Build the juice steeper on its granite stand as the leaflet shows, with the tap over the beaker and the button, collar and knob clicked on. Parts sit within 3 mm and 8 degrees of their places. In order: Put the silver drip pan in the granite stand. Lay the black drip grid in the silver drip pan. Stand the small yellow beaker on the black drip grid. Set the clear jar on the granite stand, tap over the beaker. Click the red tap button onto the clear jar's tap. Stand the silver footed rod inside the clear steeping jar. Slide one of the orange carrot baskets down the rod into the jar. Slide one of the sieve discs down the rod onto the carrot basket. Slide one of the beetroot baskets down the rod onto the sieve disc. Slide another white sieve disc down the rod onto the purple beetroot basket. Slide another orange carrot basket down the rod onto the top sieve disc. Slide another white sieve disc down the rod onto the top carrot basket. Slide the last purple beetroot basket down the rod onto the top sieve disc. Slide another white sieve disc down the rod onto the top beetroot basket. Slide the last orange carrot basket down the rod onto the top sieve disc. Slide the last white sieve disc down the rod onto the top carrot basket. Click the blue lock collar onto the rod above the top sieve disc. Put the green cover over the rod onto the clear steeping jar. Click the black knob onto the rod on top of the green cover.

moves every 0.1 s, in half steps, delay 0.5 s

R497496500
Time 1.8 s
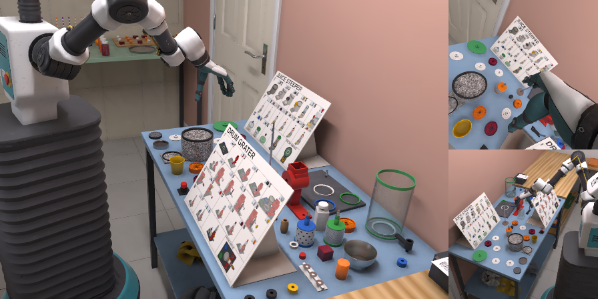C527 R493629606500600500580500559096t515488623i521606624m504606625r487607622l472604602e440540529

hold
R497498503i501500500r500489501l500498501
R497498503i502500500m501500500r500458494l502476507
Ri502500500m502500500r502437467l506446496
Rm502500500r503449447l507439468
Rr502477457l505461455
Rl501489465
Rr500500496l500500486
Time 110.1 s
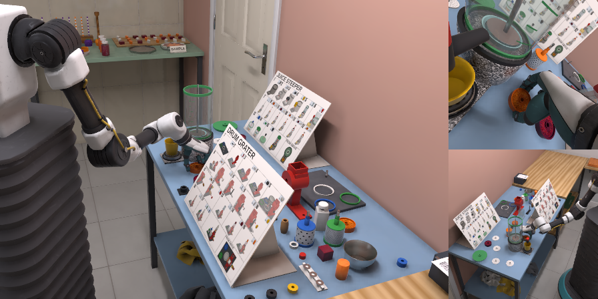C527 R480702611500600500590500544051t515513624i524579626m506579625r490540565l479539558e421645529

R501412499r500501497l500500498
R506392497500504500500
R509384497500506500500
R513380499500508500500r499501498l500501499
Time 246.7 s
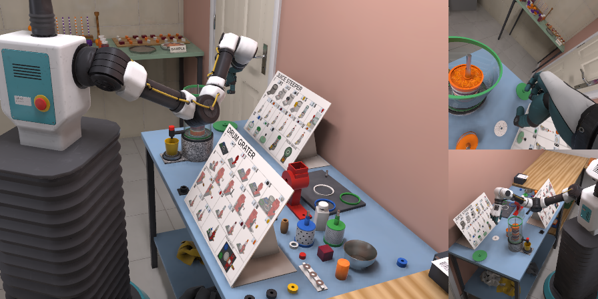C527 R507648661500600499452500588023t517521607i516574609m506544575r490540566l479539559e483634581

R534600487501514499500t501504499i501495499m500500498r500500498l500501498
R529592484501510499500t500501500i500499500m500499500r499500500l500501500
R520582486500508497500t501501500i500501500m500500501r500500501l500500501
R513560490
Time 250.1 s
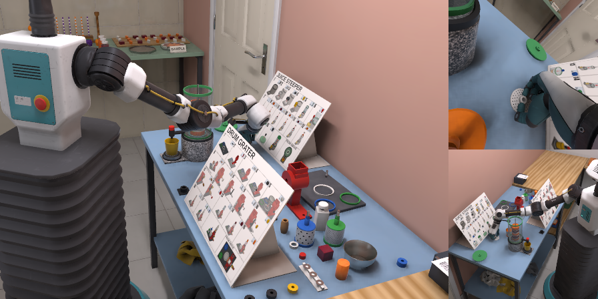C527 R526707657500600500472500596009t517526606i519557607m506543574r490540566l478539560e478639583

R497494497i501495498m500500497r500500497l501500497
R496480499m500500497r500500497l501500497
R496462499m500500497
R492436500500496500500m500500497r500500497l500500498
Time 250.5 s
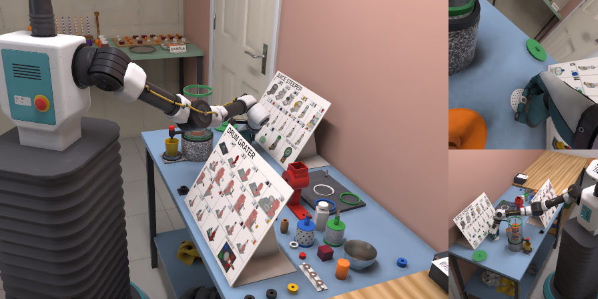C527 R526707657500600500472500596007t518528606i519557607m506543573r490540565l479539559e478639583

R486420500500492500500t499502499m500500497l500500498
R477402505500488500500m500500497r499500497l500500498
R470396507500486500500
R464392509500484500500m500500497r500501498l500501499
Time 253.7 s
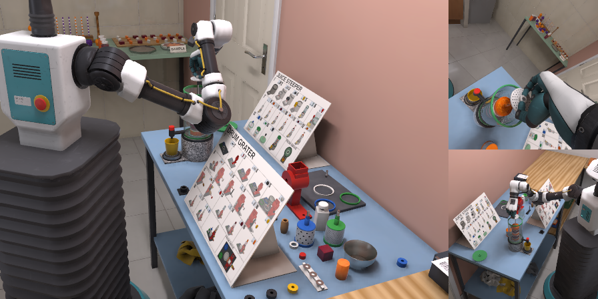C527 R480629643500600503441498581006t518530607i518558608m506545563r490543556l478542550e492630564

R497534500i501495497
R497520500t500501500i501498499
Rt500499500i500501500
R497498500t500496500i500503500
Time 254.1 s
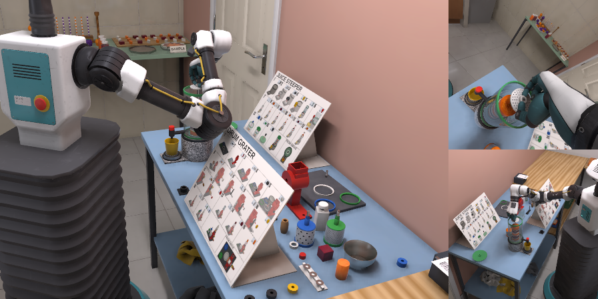C527 R479637643499600504441496581007t518530607i518557608m506545563r490543556l478542550e493632557

Rt499494501i499505500
Rt499496500
Rt500500499i499506500m500499504r500499504l500499503
Rt500503499m500498507
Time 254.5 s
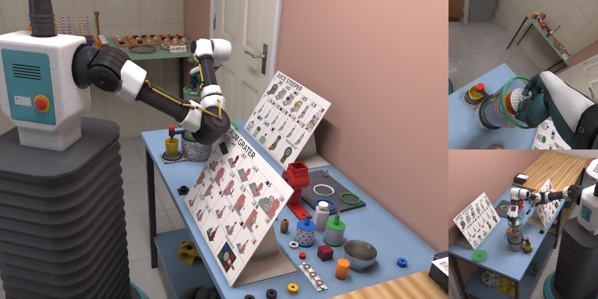C527 R479643643499600504441496581007t518530607i519558608m506545563r490543556l478542550e492635555

Ri500503499m500498507r500498507l501498506
Rm500499507l501499503
R497494500r500500504
R497482500m500500503r500500502l500500502
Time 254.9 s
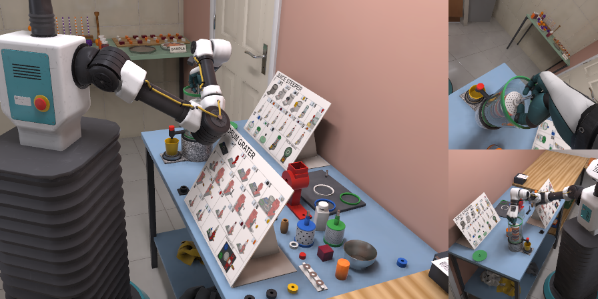C527 R479643643499600504441496581015t517524607i518563609m506545563r490543556l478542551e492635554

R497466500r500500502
R499450499
R499440499r500500502l500500502
R497448500m500500501
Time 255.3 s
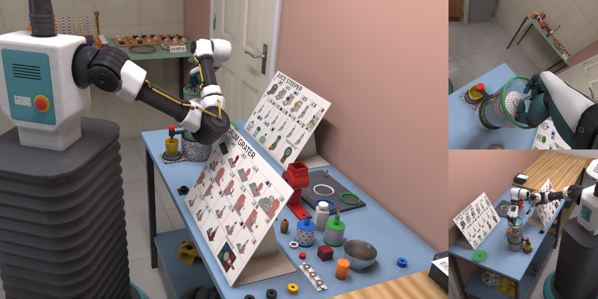C527 R479643643499600504441496581012t517527606i518566608m506543572r490540563l479540556e492635555

R497460500
R496478499
hold
hold
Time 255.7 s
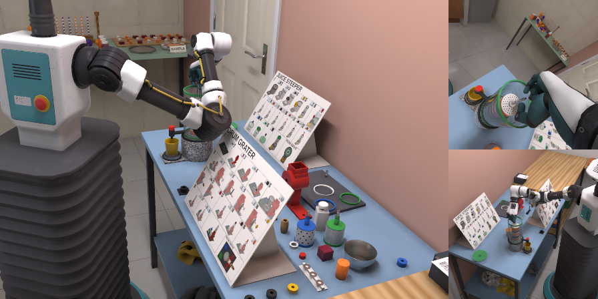C527 R479636643499600504441496581012t517527606i518566608m506543574r490541565l478540558e493633557

hold
Rt500500501i500501502
Rt501494509i499509511m499501511
Rt502480517i501523518m498512533
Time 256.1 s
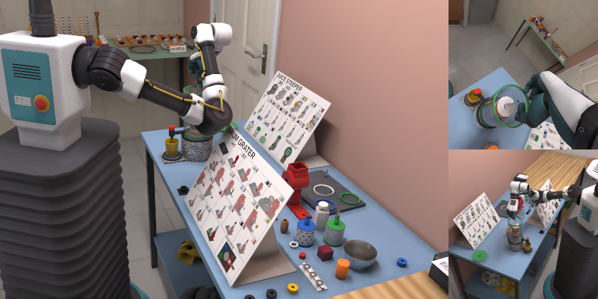C527 R479629643499600504441496581012t517527606i518567608m506543574r490541566l478540559e494630560

Rt501469516i504531514m499542547
Rt498469508i506527505m501555538
Ri505514499m502549516
Rt497490498i503506499m501528502
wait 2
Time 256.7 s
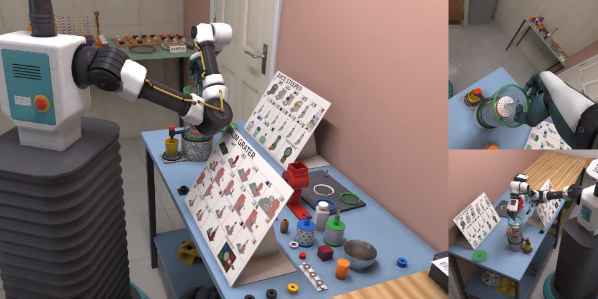C527 R479629643499600504441496581025t518520616i517578620m506544589r490541566l478540559e494630560

hold
R503480497500504500500t500512501i500485501m500488500
R513462493500508500500t500517501i500484501
R531448489500514500500t500515501i500487500m500489500
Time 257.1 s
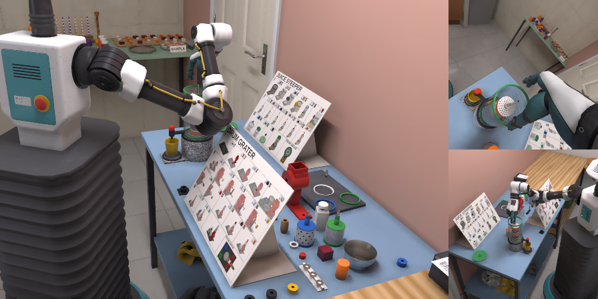C527 R479630643499600504441496581096t516490624i523603625m506603626r490541566l478540559e494630560

R551448487499518499500t500512500i500489500m500488500
R574466487499516499500t500514500i500488500m500488500
R588496493500512500500t500514500i500488500m500488500
R589530497500514500500t500511500i500490500m500488500
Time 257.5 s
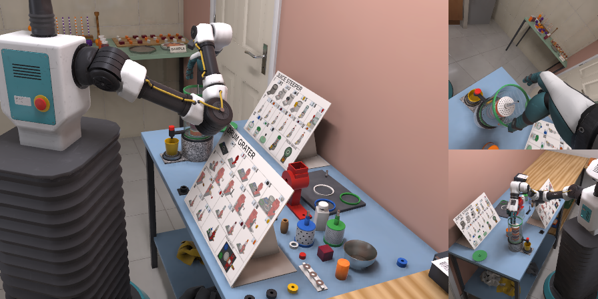C527 R480628643499600504442496581096t515490624i524602625m506604625r490541566l478540559e494629560

R582552499500518500500t500502500i500495500m500489500
R571558499499524499500t500502500i500496500m500495500
R558550497499528499500t500498500i500499500
R540538498500526497500t500504499i500497499m500499499r500500499l501500499
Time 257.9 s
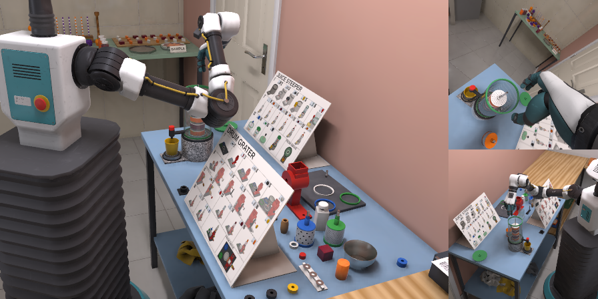C527 R490620641500600503451497587060t515510624i523583625m506587625r490541566l478540559e498621557

R526524498501520499500t500503500i500499500m500498500l501499500
R511510497t500504500i500498500m500498500
R503500497500504500500t500499500i500502500m500501500l500500501
Rt500499500i500501500m501500500
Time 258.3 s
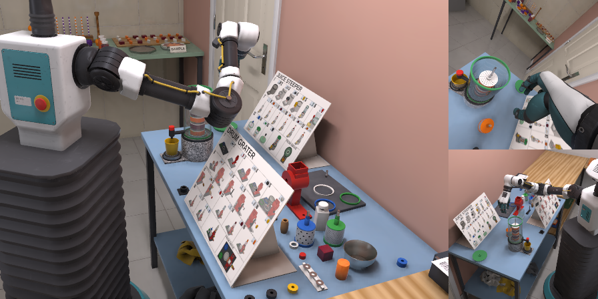C527 R508629641499600503463497593040t515518624i523573625m506574625r490541566l478540559e500618550

Rt500499500
Rm500499500
Rt500501500
B499499500
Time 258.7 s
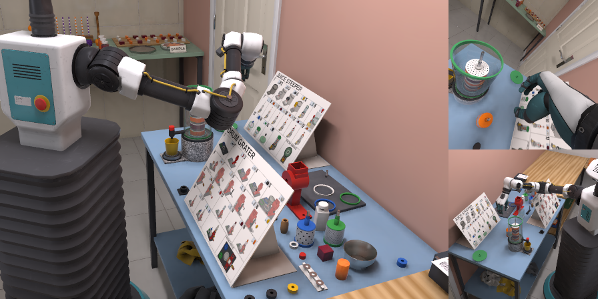C527 R515636640500600503476497597035t515522624i523571625m506573625r490541566l479539559e501617545

B497498500
B494496501
B490493502
B487490502
B483488502
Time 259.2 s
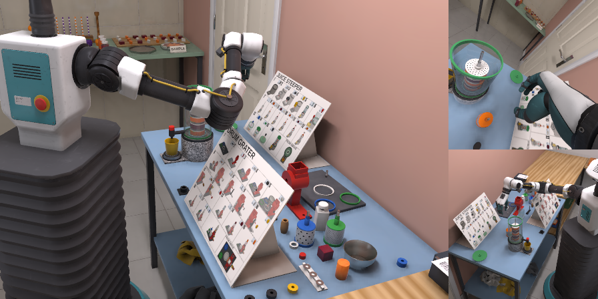C527 R515636640500600502476498597036t515521624i523572625m506573625r490541566l479539560e501617545

B480486502
B477484503
B475481503
B472479503
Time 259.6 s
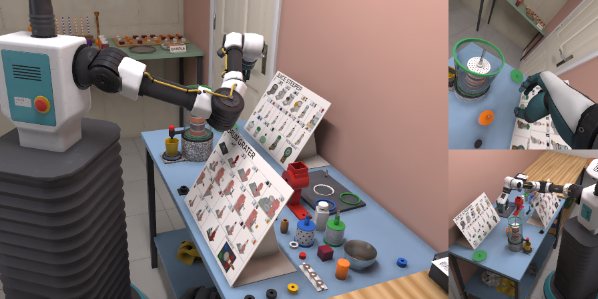C527 R516636638500600502476498597036t515521624i523572625m506573625r490541566l479539560e502616542

B469478504
B467477504
R496496499 B465475505
B463473505
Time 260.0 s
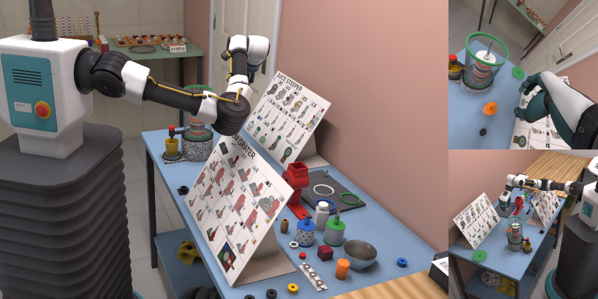C527 R519636629500600502475498597036t515521624i523572625m506573625r490541566l479539560e506616534

B462472505
B460471505
B459471505
B458470505
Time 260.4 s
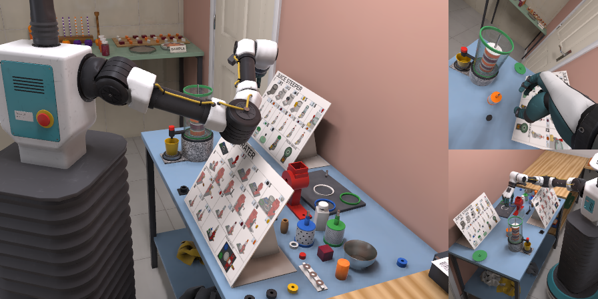C527 R524636615500600502474498597036t515521624i523572625m506573625r490541566l479539560e511616521

B459470505
B458469505
B458470505
B458470505
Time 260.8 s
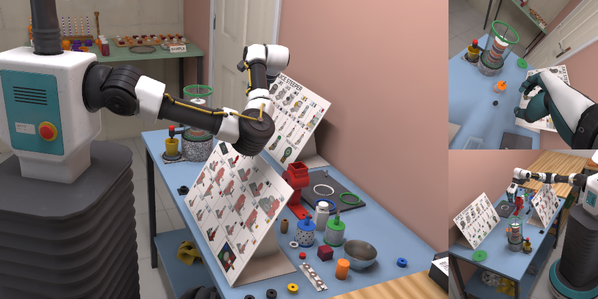C527 R531636599500600502473498596036t515521624i523572625m506573625r490541566l479539560e519617506

B459470505
B460471505
B462472505
B463473505
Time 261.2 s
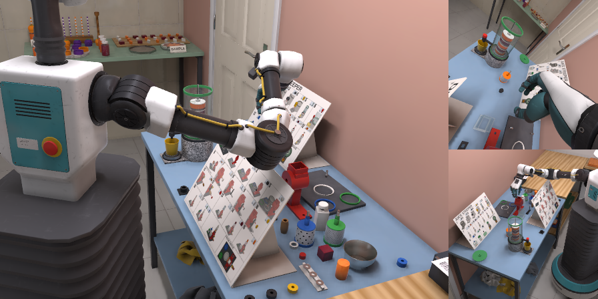C527 R538636581500600502471498596036t515521624i523572625m506573625r490541566l479539560e528617488

B464474505
B467476504
B469478504
B472480503
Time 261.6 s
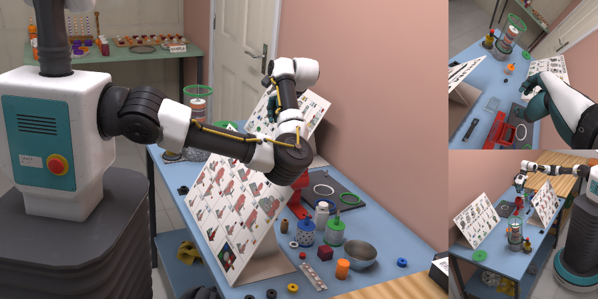C527 R546636564500600503470497595036t515521624i523572625m506573625r490541566l479539560e537617470

B474481503
B477483503
B480485503
B483488502
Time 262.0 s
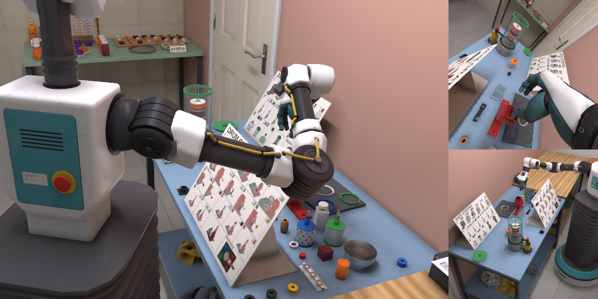C527 R552635549500600503469497595036t515521624i523572625m506573625r490541566l479539560e545617456

B486490502
B489493501
B493495501
hold
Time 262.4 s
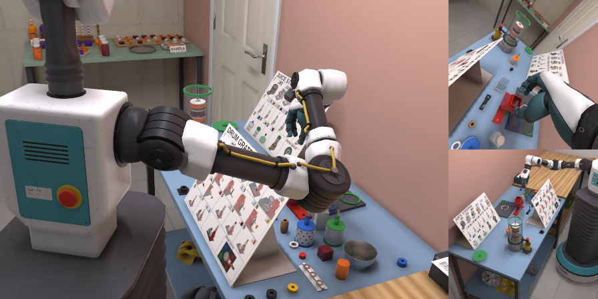C527 R557636539500600503468497595036t515521624i523572625m506573625r490541566l479539560e551617444

hold
hold
hold
hold
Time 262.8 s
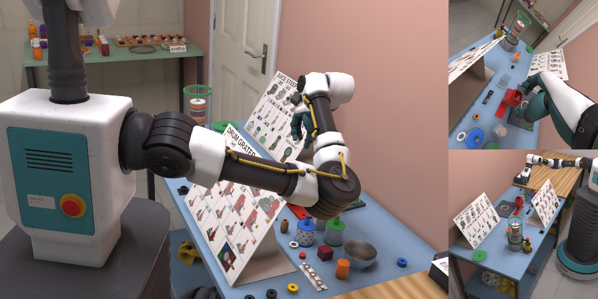C527 R560636534500600503468497595036t515521624i523572625m506573625r490541566l479539560e554617438

hold
R514504500500506500500
R532514502500514500500
R552528497500524500500
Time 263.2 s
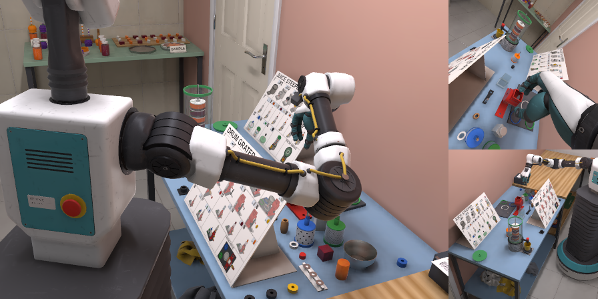C527 R560636534500600502467498595036t515521624i523572625m506573625r490541566l479539560e554617438

R568540490499532499500
R580550482499538499500
R582556476500540500500
R584556469500542500500
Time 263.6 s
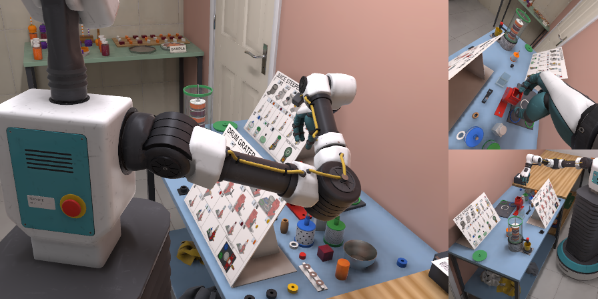C527 R562637534500600502470498595036t515521624i523572625m506573625r490541566l479539560e554617438

R583558465501544499500
R580556462500544497500
R580556456499542499500
R577556451500542500500
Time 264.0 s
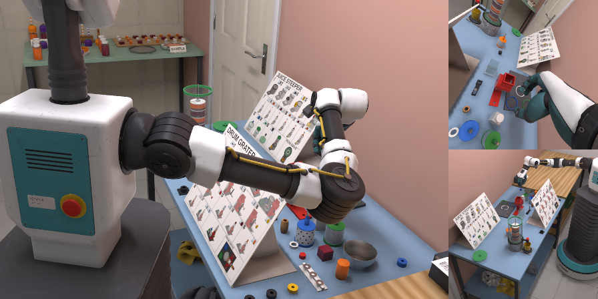C527 R577646532500600501493499600036t515521624i523572625m506573625r490541566l479539560e555616434

R576556446500540500500
R572556442499540499500
R568556438499538499500
R564554433499536499500
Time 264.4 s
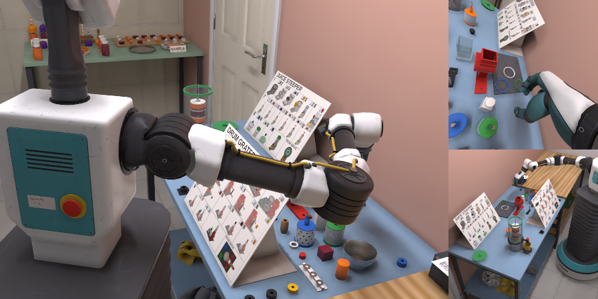C527 R595659525501600501524499597036t515521624i523572625m506573625r490541566l479539560e556611427

R561552430500532500500
R555552425500530500500
R548552420500528500500
R537546423499522499500
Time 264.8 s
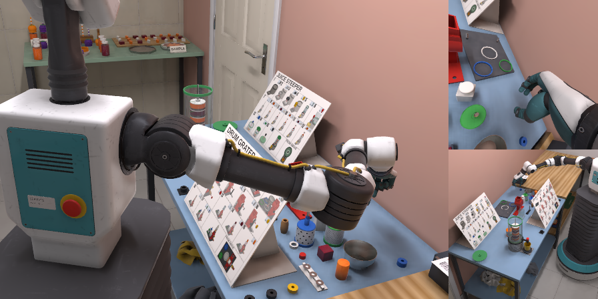C527 R611671514501600501551499586036t515521624i523572625m506573625r490541566l479539560e556612424

R525540431499514499500
R514532448
R503526466500502500500
R497512483
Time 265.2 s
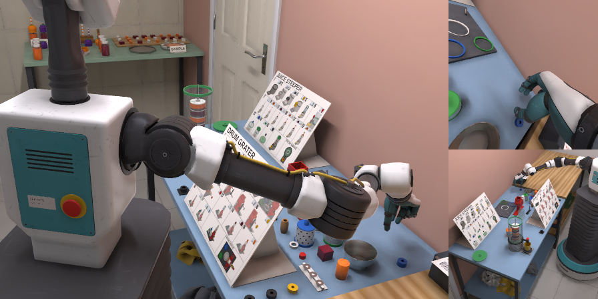C527 R624683499500600500569500572036t515521624i523572625m506573625r490541566l479539560e555616422

hold
hold
R494496500
hold
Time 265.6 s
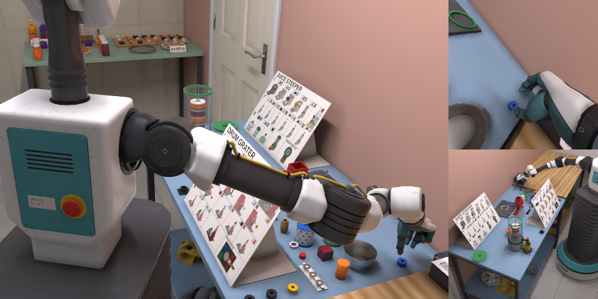C527 R630692487500600500575500566036t515521624i523572625m506573625r490541566l479539560e554617419

hold
hold
hold
R494492500
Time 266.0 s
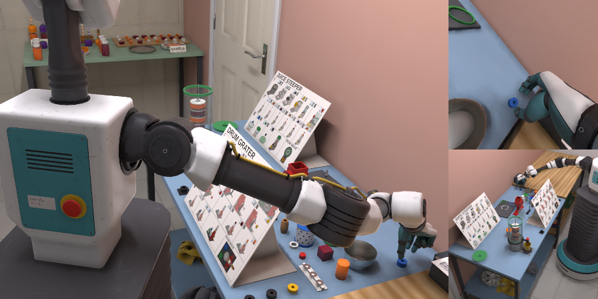C527 R630694485500600500575500566036t515521624i523572625m506573625r490541566l479539560e554618419

hold
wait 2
R494508497
R492520497
R493526498
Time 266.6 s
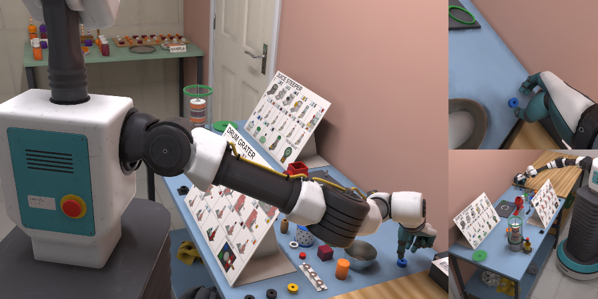C527 R630694486500600500575500566036t515521624i523572625m506573625r490541566l479539560e553618419

R494526497
R496524499
R496518499
hold
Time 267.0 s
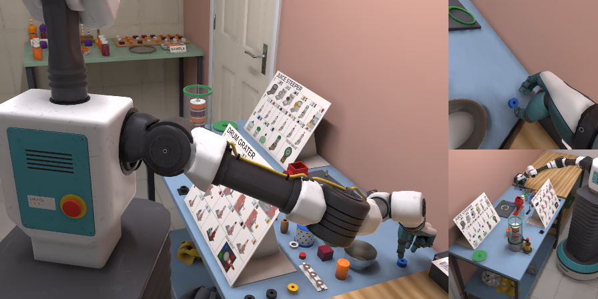C527 R630694486500600500575500566036t515521624i523572625m506573625r490541566l479539560e553619419

R496500499
hold
hold
Rt500504500i500496500m500495500
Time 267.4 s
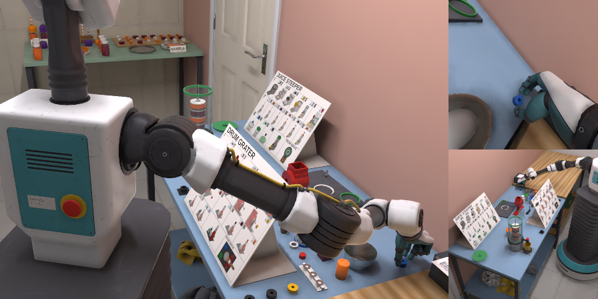C527 R629701485500600500575500566036t515521624i523572625m506573625r490541566l479539560e550626421

hold
Rt500504500i500496500m500495500
R496494499t500504500i500496500m500495500
Ri500496500m500495500
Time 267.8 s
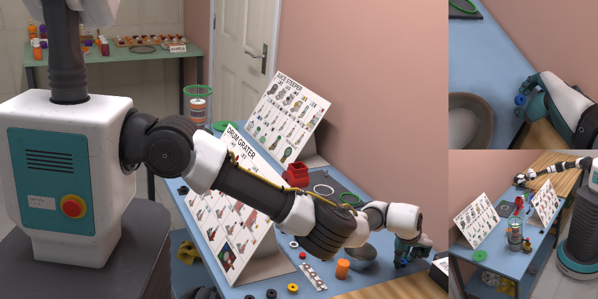C527 R629702485500600500575500566036t515521624i523572625m506573625r490541566l479539560e550628422

Rt500504500i500496500m500495500
Rt500504500i500496500m500495500
Rt500499500i500495500m501500500
Rt500507498i500497499m500497498l500500499
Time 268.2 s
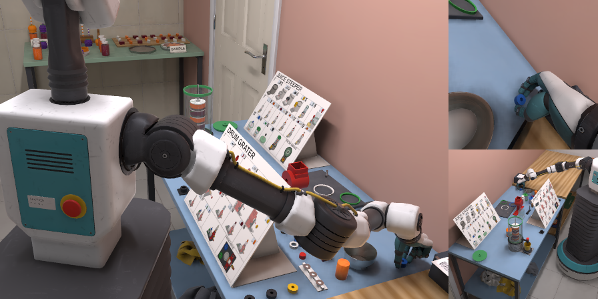C527 R629702485500600500575500566027t515526624i523568625m506567625r490541566l479539560e550628422

Rt501516495i499495498m500494497r500500497l500500497
Rt502520494i499494498m499492497l501500497
Rt501515496i499494498m500494498r500500497
R496492499i499493498m500493497r500500497l501501498
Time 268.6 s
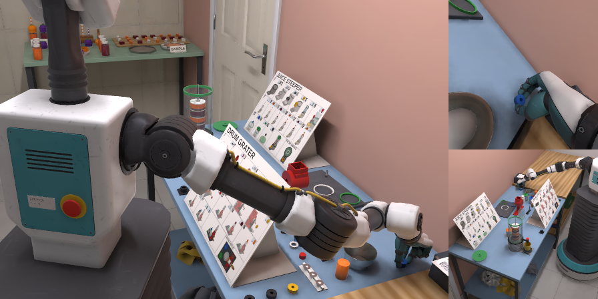C527 R629702485500600500575500566021t515527625i524564625m506563626r490541566l479539560e550628422

R494476500m500492497l500500498
R491458505r500500497l500500498
R477446528500492500500r500500497l500500498
R461442552500486500500
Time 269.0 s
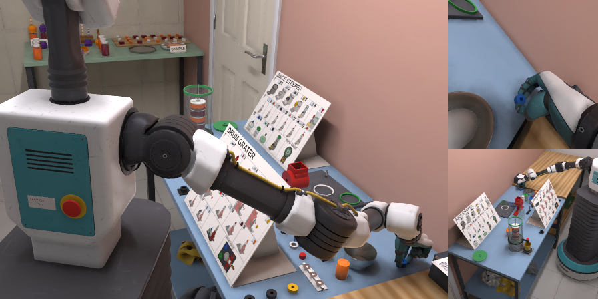C527 R629702485500600500575500566018t516530624i524564625m506562625r490541563l479539557e550628422

R449440571500480500500r500501497l500501498
R443436580500474500500
R439434581500470500500
R438430579500468500500r499501499l500501499
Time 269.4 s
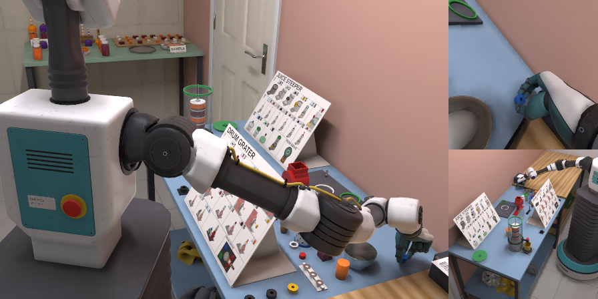C527 R629697486500600500575500566018t516530624i524564625m506562625r490540560l479540555e551624420

R436428575500468500500
R435426568500466500500
R434422561500464500500
R432418557500462500500
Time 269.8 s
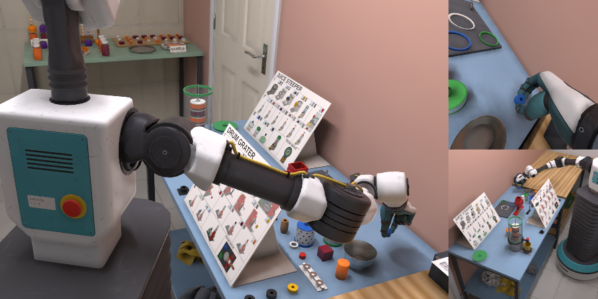C527 R619686501500600500563500577018t516530624i524564625m506562625r490541557l479541552e554617420

R430416548501460501500t501515496i499492498r500501499l500500499
R426416541500458503500
R422412534500458500500t501517495i498491497m499491496
R417416530500458500500t502519494m499490496
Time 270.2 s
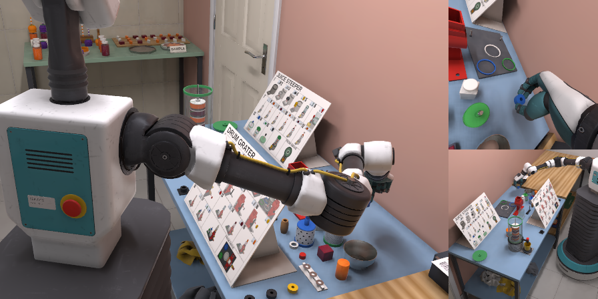C527 R606671517501600500543500590018t516530624i524564625m506562625r490542556l478542552e555615424

R416416522500458500500t502520494i498490497
R413420520500458503500
R416428514499460501500
R422438511500466500500
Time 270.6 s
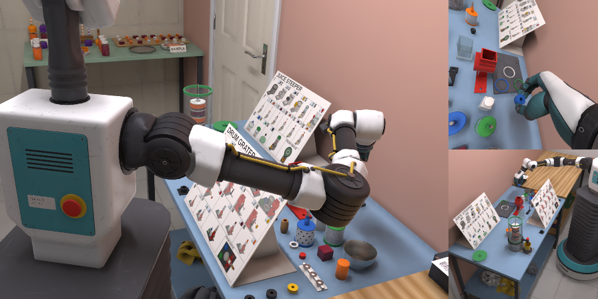C527 R591654527500600500515500599018t516530624i524563625m506562625r490543556l478542551e556614429

R438454507500474500500
R455470505500482500500
R477484502
R492492500t500519493
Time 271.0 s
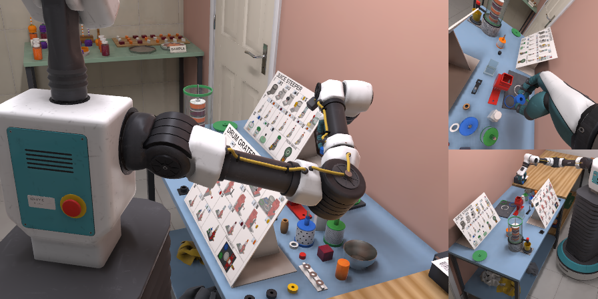C527 R574638532500600500485500599017t517530624i524564625m506562625r490543555l478542551e555614435

R499496499500500503500
hold
hold
R496498499
